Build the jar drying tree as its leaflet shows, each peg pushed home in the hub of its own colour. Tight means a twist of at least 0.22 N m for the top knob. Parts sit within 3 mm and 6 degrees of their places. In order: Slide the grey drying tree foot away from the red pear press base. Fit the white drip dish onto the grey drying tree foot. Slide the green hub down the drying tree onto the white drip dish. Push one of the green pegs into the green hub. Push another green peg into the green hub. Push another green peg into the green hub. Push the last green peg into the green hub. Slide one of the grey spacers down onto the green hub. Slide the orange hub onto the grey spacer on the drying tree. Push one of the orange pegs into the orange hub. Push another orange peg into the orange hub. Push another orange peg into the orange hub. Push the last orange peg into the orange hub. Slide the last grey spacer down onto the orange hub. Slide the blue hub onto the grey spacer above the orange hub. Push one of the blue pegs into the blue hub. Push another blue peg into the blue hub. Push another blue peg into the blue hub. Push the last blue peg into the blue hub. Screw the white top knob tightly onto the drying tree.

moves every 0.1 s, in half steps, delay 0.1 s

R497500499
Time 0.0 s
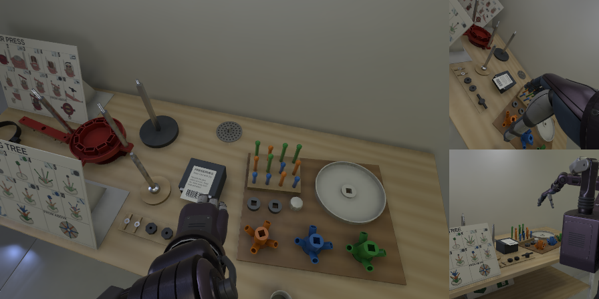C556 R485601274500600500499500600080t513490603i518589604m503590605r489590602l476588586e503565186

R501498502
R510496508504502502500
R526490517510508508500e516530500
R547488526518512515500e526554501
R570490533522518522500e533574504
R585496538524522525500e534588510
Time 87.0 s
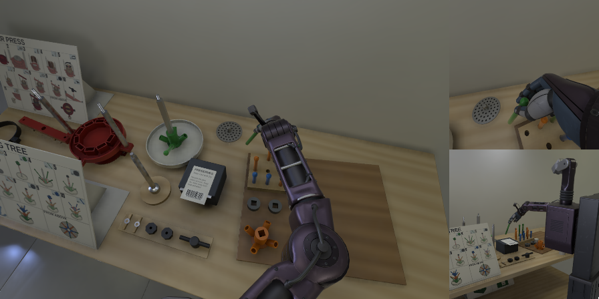C556 R520651368449576539575517564004t514529605i520544604m506547606r492536548l482535543e528610268

R506496524509510533500
R506496524511510532500
R504496520510510528500
R504496514508508520500
R501498508505506513500
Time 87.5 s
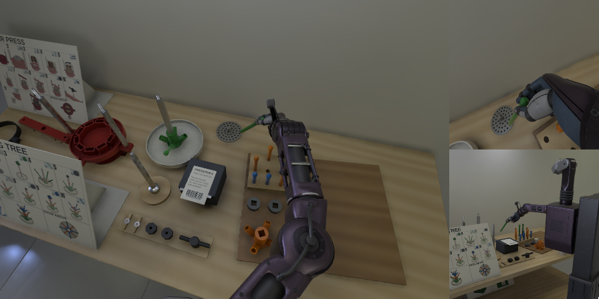C556 R521650375434556550573533559004t513529604i520544605m506547606r492536548l482535543e525614271

R499498503
hold
hold
hold
B500499501
B497494508
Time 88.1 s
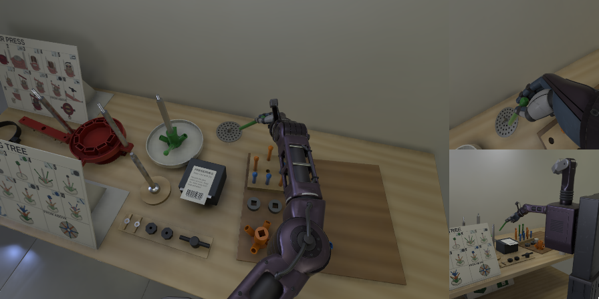C556 R521650376433553552573535558004t513529604i520544605m506547606r492536548l482535543e524615272

B491485521
B485473536
B481463549
B477455560
B475449567
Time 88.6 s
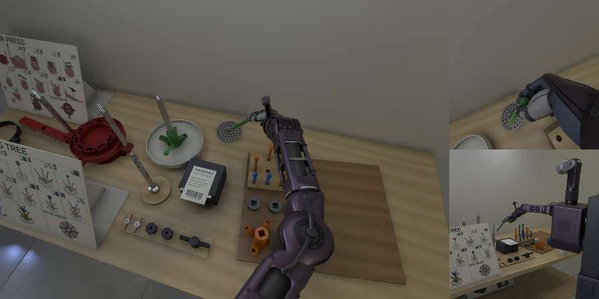C556 R514649378428553546567535565004t513529604i520544605m506547606r492536548l482535543e527615275

B473445572
B473443574
B474445572
B476450567
B478456559
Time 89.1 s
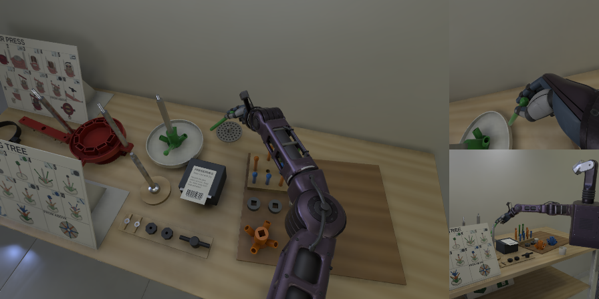C556 R495650382419552526548535580004t513529604i520544605m506547606r492536548l482535543e534615286

B482465547
B487476533
B493487518
hold
hold
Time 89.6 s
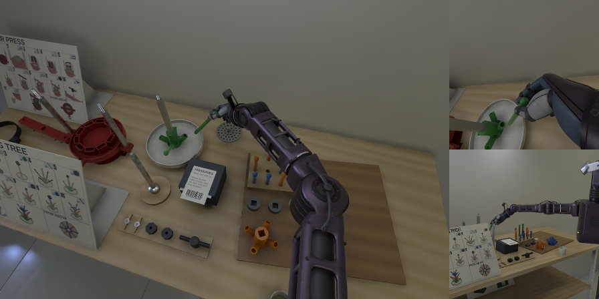C556 R483650382416552513535535587004t513529604i520544605m506547606r492536548l482535543e537615293

hold
hold
hold
R486508496506504503500
R470518496510506503500
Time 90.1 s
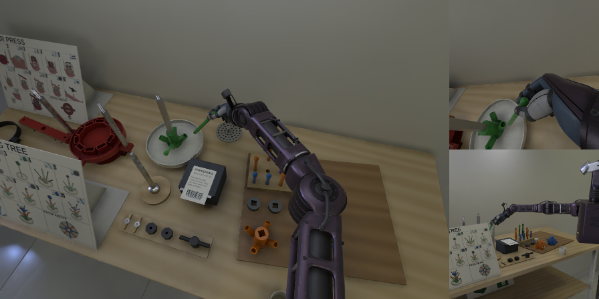C556 R483650382416553513535535587004t513529604i520544605m506547606r492536548l482535543e537615293

R464522494512506503500
R470518494512506503500
R483510494
hold
R498498498
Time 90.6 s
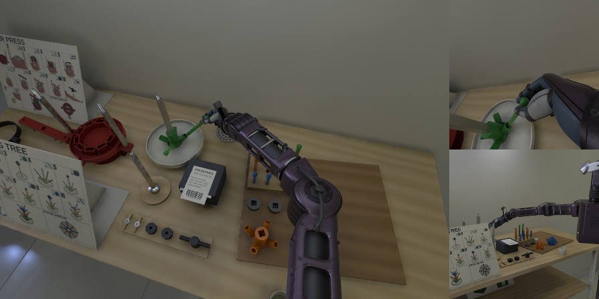C556 R476654382415549521538529588004t513529604i520544605m506547606r492536548l482535543e536618292

hold
hold
hold
R497498496t497508498
R494502497500500502500
R490506497
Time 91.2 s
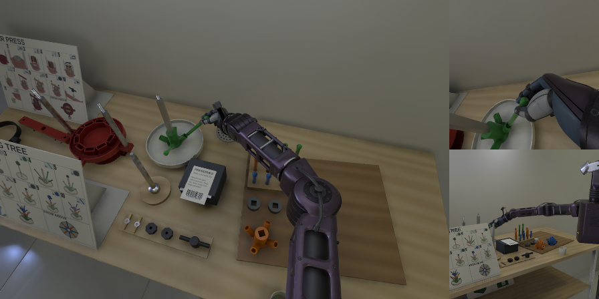C556 R476654382415549521538529588005t513529604i520544605m506547606r492536548l482535543e536618292

R490506497500500502500
R490506497
R490506497
R488508497
R498498498t499511496m499491495
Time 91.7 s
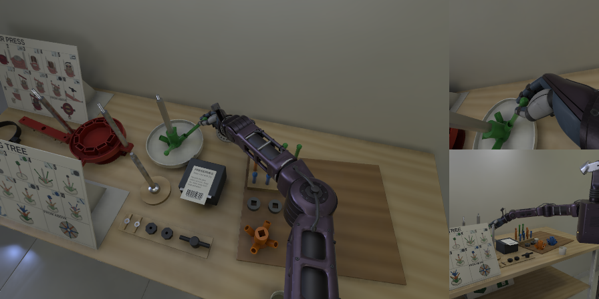C556 R475656382415548521538530588005t512528605i520544604m506547606r492536548l482535543e534619293

hold
Ri499497499
Rr499501499
R500496496
hold
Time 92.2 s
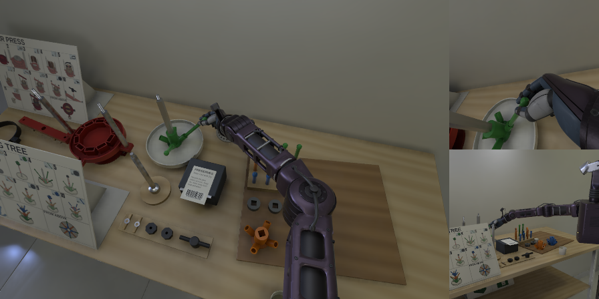C556 R474656382415548521538530588004t512528604i519543604m505547605r492536547l482535543e534619293

R502494496t499508498i500499500m500492497
R510486497
R514482498
R512486497t500509497i500500499m499492496
hold
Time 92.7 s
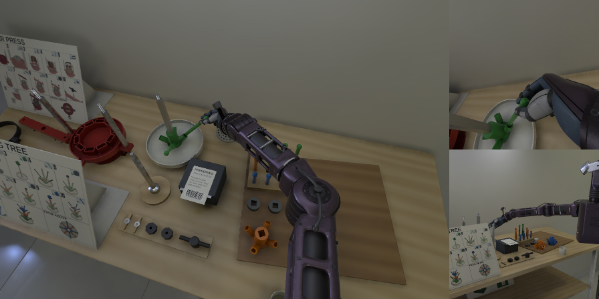C556 R476654382415548521538530588005t512527605i519543604m506547606r491536547l482535543e536618292

hold
hold
hold
hold
R494500497500498500500
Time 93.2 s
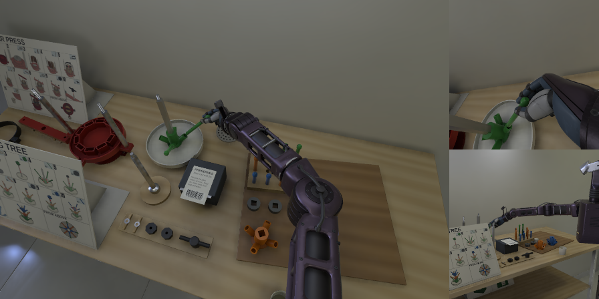C556 R477653382415548521538530588004t513528604i520544604m505546606r491536547l482535543e536618292

R492504499500498498500
R490506499498498498500
R492506499498498498500
R490506497500498498500
R490508497500498498500
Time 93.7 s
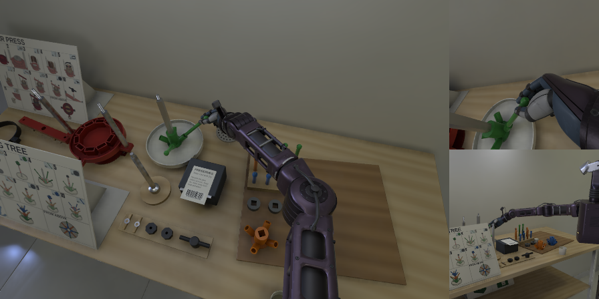C556 R475655382415549519537530588004t513528604i520544604m505546606r491536547l482535543e534619293

R490508497
R490506497
R498498498t498509498i499498500
Rt497510497m499492496
R498498498
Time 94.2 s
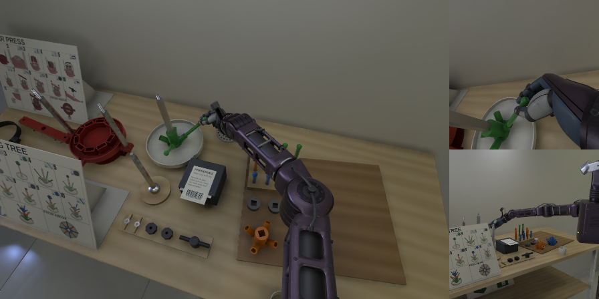C556 R475656382415550518536530588004t513528605i519544604m505546605r491536547l482535543e532619293

Rt498511497
Rm500491496
hold
Ri500498499
R502494496t498511496i500497499m500490495
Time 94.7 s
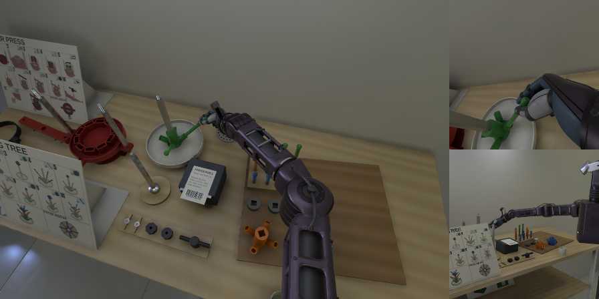C556 R475656382415550518536530588003t513529605i519544604m504546605r491536547l482535543e532619293

R508486497
R510484497t498509497i500499499m501491495
R506490497t498508498m501492496
Ri500501500
Rm499492496
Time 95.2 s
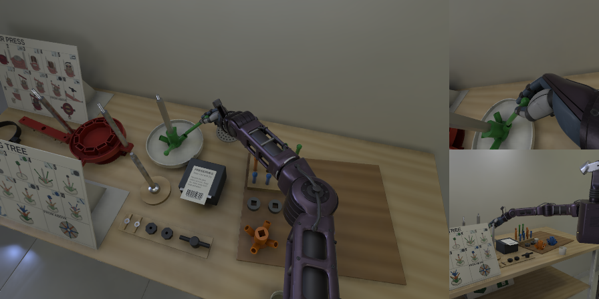C556 R476654382415550518536530588004t513528605i519543604m506547605r491536547l482535543e534618293

hold
hold
hold
R496500498500500498500
R494502499500500496500
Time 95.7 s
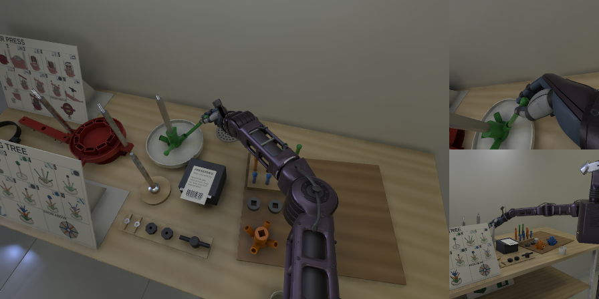C556 R476654382415550518536530588004t512528605i519544604m505547605r491536547l482535543e534618293

R492504499498498496500
R492504497498498496500
R492504497
R492506497
R490508497
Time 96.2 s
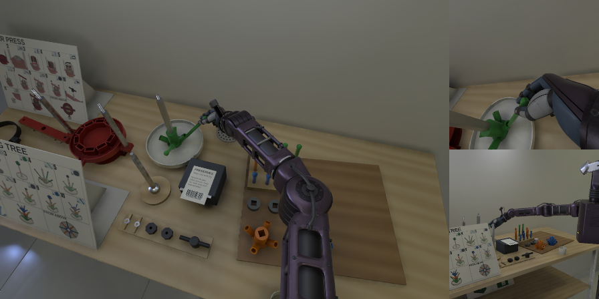C556 R475656382416552517536530588004t512528605i519544604m505547605r491536547l482535543e532618293

R488508497
R500498498t498511496i499498499
R502494498
hold
Rm500492496
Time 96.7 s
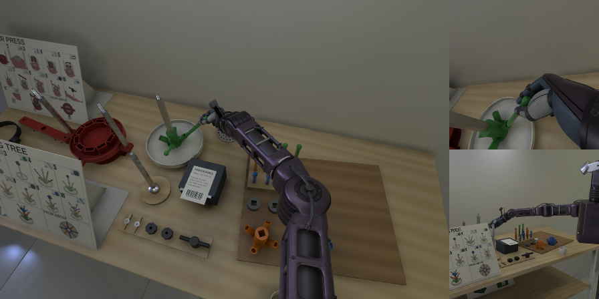C556 R474656383417552517536530588004t513528605i519543604m505546605r491536547l482535543e531619293

hold
hold
R508490497t498509498i500500501m499493497
R514482498
R512484497t498509497
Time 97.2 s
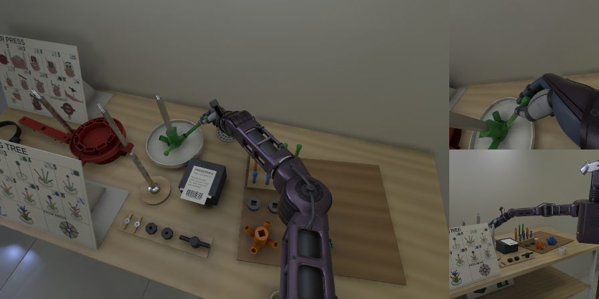C556 R475655383417552517536530588004t512528605i519543604m505547605r491536547l482535543e532619293

R504492497i500499499
hold
hold
hold
hold
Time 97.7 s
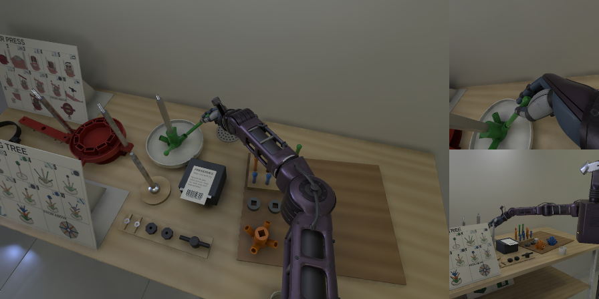C556 R476654383417552517536530588004t512528605i519543604m505547606r491536547l482535543e533618293

R497502496502502498500
R493504495504502498500
R490506497504502500500
R490506497504502500500
R490506497504504500500
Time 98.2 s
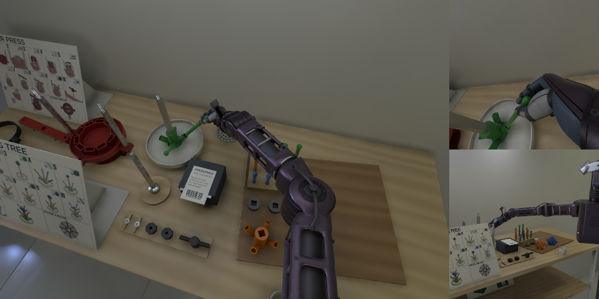C556 R475655383417552519538528588004t512528605i519543604m505547606r491536547l482535543e533618293

R491506495
R491506495
R490506497
R492508497
R490508497
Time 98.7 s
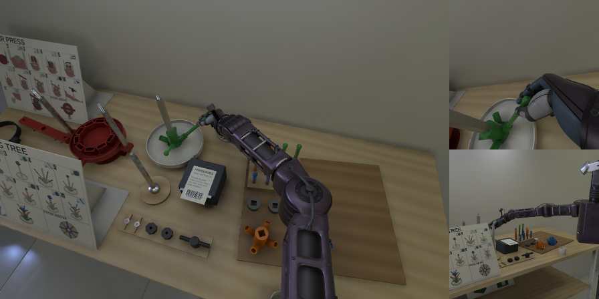C556 R473657383417552521539526588004t512528605i519543604m505547606r491536547l482535543e532619293

R490506497
R491506495
R491506495
R490506497
R490506497
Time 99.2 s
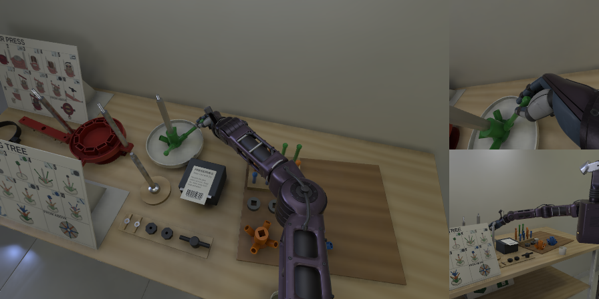C556 R471659382417552521539526588004t512528605i519543604m505547606r491536547l482535543e530620293

R490506497
R490506497t500509497
R490506497
R490506497
R491508495
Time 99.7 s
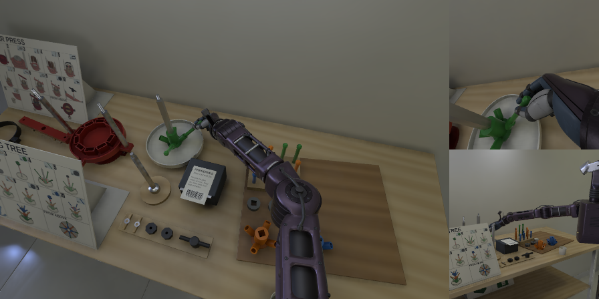C556 R469661382417552521539526588004t513529604i519543604m505547605r491536547l482535543e528621293

R500498498t498510497i500499500m500491496
R500496498
Ri500498499
hold
hold
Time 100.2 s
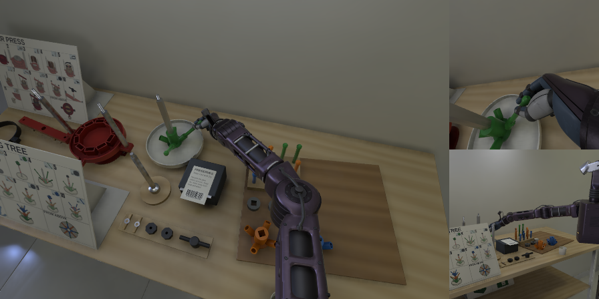C556 R469661382417552521539526588003t513528604i519543604m506547605r491536547l482535543e528622293

hold
R497500496t498508498i500500501m499493497
R495502495
R493504495m499492496
R490506497t498510497i499498499
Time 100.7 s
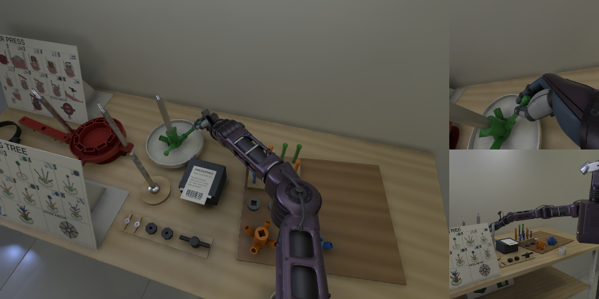C556 R469661382417552521539526588004t513528605i520543605m505547605r491536547l482535543e528622293

R498498498t498512496i499497498m499491495
hold
hold
Ri500499500
hold
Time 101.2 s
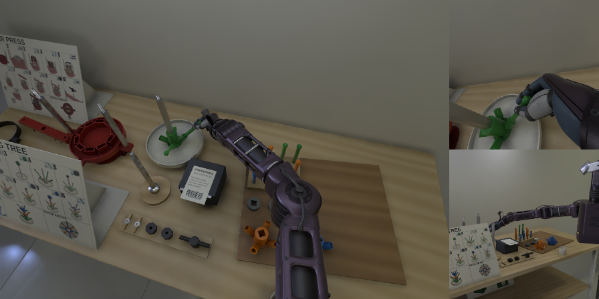C556 R469661382417552521539526588003t513529604i519542604m505546605r491536547l482535543e528622293

R498500498
Rt497509497m500493497
Rt499504499i500499500m500497499
Rt500499500i500501500m500501500
Rt500497500i500503500m500503500
Rt500495500i500505500m500505500
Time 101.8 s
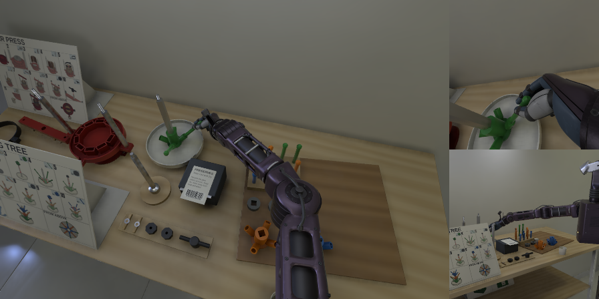C556 R469661382417552521539526588005t514528605i519543604m505547605r491536547l482535543e528622293

Rt499494500i500510501m500507500r500498502l500499503
Rt499497500r500499503
Rt499500500i500506501r500498506l501499505
R500496496t500499500i500505500m500503500r500500504
R510486497t500496500i500507500m500506500r500500502l500500502
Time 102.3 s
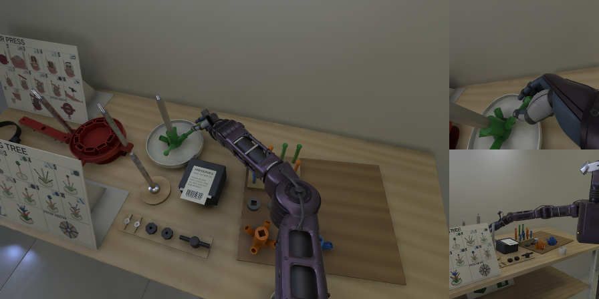C556 R469661382417552521539526588018t513523605i519553605m505555605r491534551l482534547e528622293

R525470497502500500500t500498500i500504500m500503500r500500502l500500501
R539450493505496505500t500498500i500503500l500500501
R544436483509492509500
R539438474514486514500r500500502
R528444471516482516500l501500501
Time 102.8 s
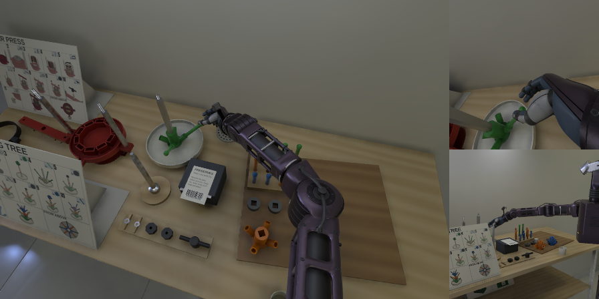C556 R477651381414547520535524591025t513520605i519559605m505558605r491534554l482533549e537619292

R515460474514484516500
R509470479511490511500
R504482486507494507500l500499501
hold
hold
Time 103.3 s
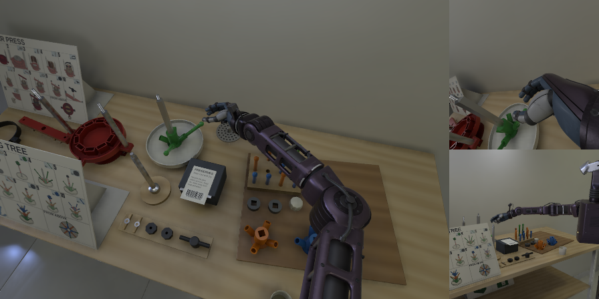C556 R480643376408537516523517596026t513520605i519559605m505558605r491534556l482533550e547619288

hold
hold
B498496492
B493489476
B487482459
B482476445
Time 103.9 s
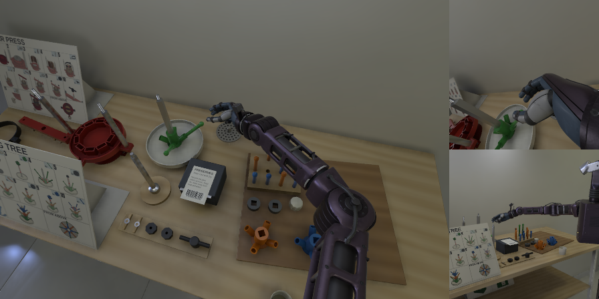C556 R487643376409537518526518595026t513520605i519559605m505558605r491534556l482532550e552619285

B481473440
B481474442
B485479453
B490486468
hold
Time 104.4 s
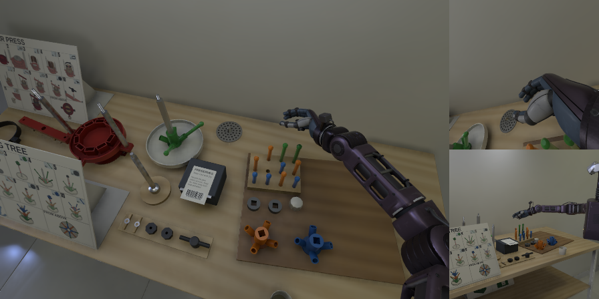C556 R542643368414536536544518588026t513520605i519559605m505558605r491534556l482532550e586619267

hold
hold
hold
hold
hold
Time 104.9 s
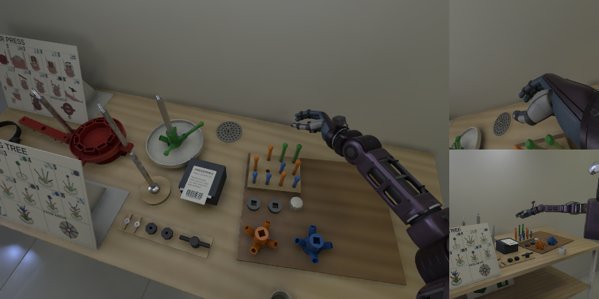C556 R547643367415537538546518587026t513520605i519559605m505558605r491534556l482532550e589619264

hold
hold
R499504490504494503500
R503512479511490507500
R508522471518486512500
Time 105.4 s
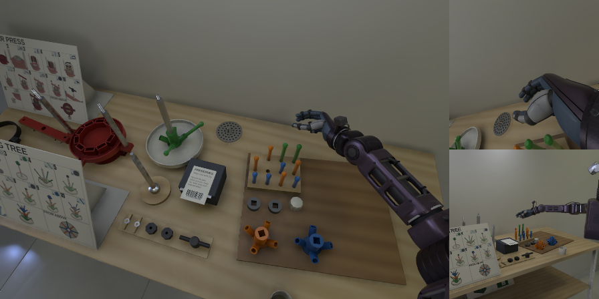C556 R547643366414536537545517588026t513520605i519559605m505558605r491534556l482532550e590620264

R510524466522482513500
R509526464524480515500
R509524464524482515500
R508520471520486511500
R505516479515488508500
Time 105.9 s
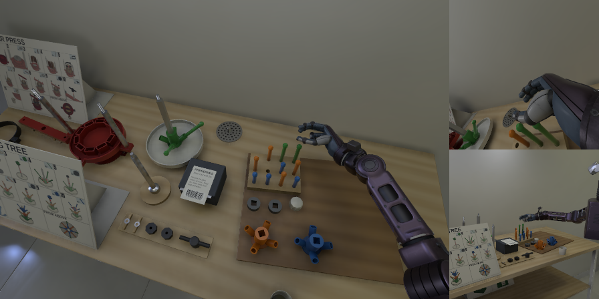C556 R550649357406518528529504596026t513520605i519559605m505558605r491534556l482532550e588639256

R502508488
hold
hold
hold
hold
R496514499500500502500
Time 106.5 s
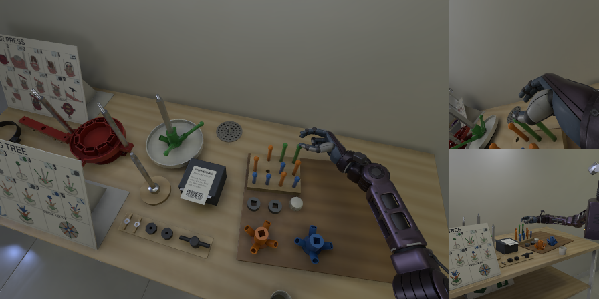C556 R551651355404514525525500597026t513520605i519559605m505558605r491534556l482532550e587642255

R494530499
R494544499
R498548498
R497542496
R497532496
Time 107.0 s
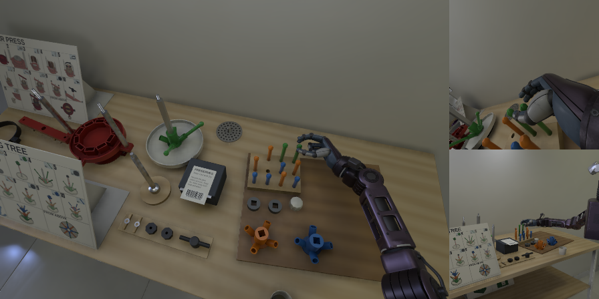C556 R550659355404513525525500597026t513520605i519559605m505558605r491534556l482532550e582646256

R498516498
hold
hold
Rt500506500i500496500m501495500
hold
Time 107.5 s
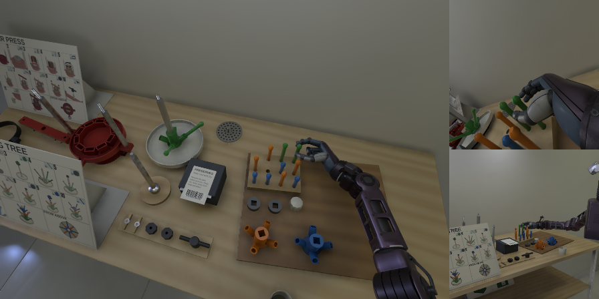C556 R550663355404513525525500597026t513520605i519559605m505558605r491534556l482532550e580647256

Ri500496500m500495500
Rt500505500i500496500m500495500
Rt500505500i500496500m500495500
Rt500505500i500496500m500495500
Rt500505500i500495500
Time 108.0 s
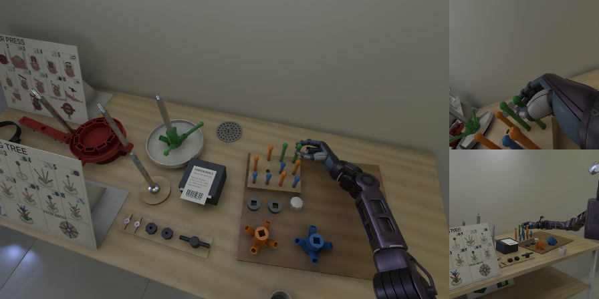C556 R550663355404514525525500597010t513528605i519552605m506550606r491534556l482532550e580647256

Rt500500499i500495500m500500499
Rt500502499i500498500m500498499
Rt500508497i500499499m500496498l500500499
Rt501513496i500498498m499494498r500500498l501500498
Rt501516495i499496498m499493497
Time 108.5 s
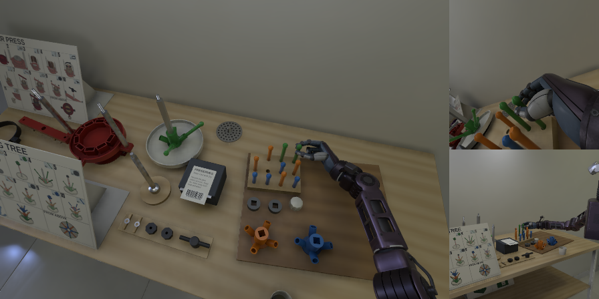C556 R550663355404514525525500597008t513529605i520550605m506549605r491534555l482533550e580647256

Rt501514496i499495498r500500498l501501498
Rt501512496r500500498l501500498
Ri499494498m500492497r500500498l501500498
Rr500500498l500500498
hold
Rr500500498l500500498
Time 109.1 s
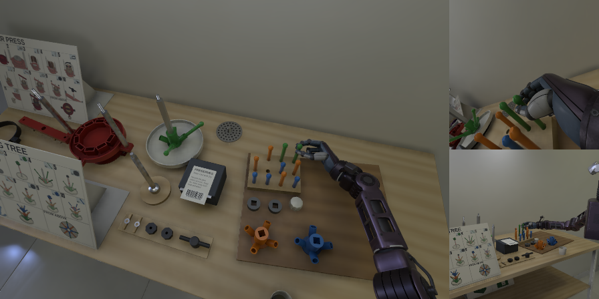C556 R550663355404514525525500597006t513530604i519550605m506549606r491534552l482533546e580647256

R498486498
R498466498
R498450498r500501498l500501498
R500448498
R500462498
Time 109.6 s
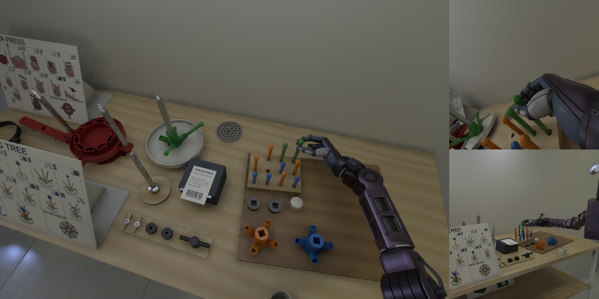C556 R550656355404514525525500597006t513530604i519550605m506549606r492534549l482533544e582646256

R498480498r500501498l500501499e514486500
Re506492501
hold
hold
hold
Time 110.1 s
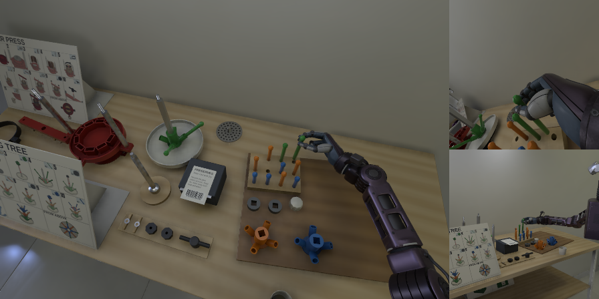C556 R550653356404514525525500597006t513530604i519550605m506549606r492536547l482535543e585643255

R504498497500500498500
R516496500496502497500
R535492505489504493500e507486505
R556488509483506492500e509480507
R576488510476512489500e513474508
R598488507470518488500e519466506
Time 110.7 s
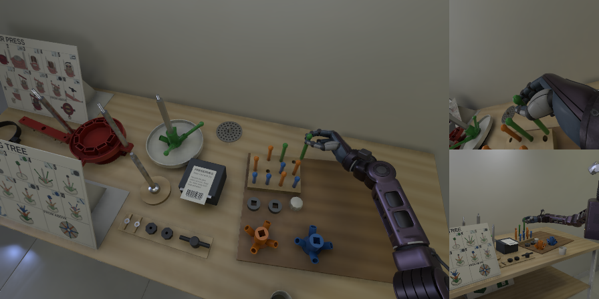C556 R557652357405519526528506596006t513530604i519550605m506549606r492536547l482535543e587640256

R622488504462528487500e521460505
R637490498456538490500e523458503
R652492490453548492500e523456503
R661492478451556495500e520456501
R657490467455562498500e520460497
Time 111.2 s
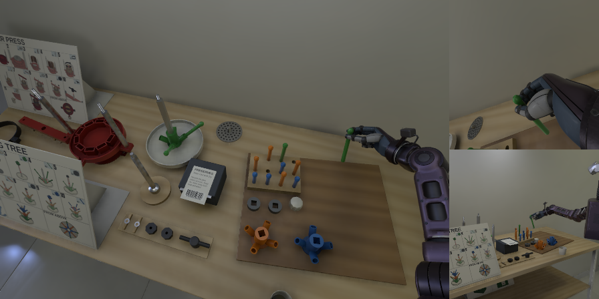C556 R589651358417538541553533578006t513530604i519550605m506549606r492536547l482535543e592630257

R648490458462564499500e520464495
R629490452468560500500e520468495
R605492454474550501500e512474496
R574494462482538500500e508484499
R541496476490524499500
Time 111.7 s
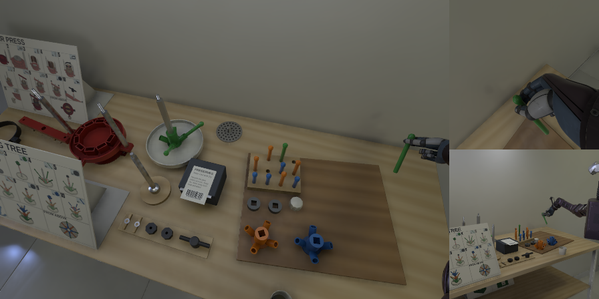C556 R626649349443554562581552528006t513530604i519550605m506549606r492536547l482535543e597622256

hold
hold
R496498499
hold
hold
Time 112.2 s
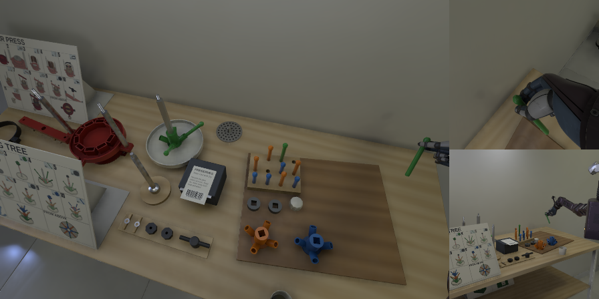C556 R632649346450557565583553517006t513530604i519550605m506549606r492536547l482535543e598621255

B502503503
B507512512
B515525524
B522537535
B526545543
